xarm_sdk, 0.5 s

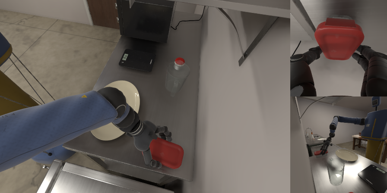R 1022 -128 69, 60 -7 -80, 12 99 0, 92, tips 0 -59 177, 15 55 178, -15 55 178. Camera 970 -301 720, -10 54 -84, 97 23 3
arm.set_servo_cartesian([1022.1, -128.1, 69.2, -180.0, 37.2, 173.2])
arm.set_gripper_position(514)
arm.move_thumb(0.0, -59.2, 176.9)
arm.move_index(15.2, 55.5, 178.1)
arm.move_middle(-15.2, 55.2, 178.1)

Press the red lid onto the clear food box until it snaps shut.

arm.set_servo_cartesian([1021.4, -128.0, 57.5, -180.0, 37.2, 173.2])
arm.set_gripper_position(425)
arm.move_thumb(0.0, -24.6, 171.7)
arm.move_index(15.2, 28.3, 174.9)
arm.move_middle(-15.2, 28.1, 175.0)
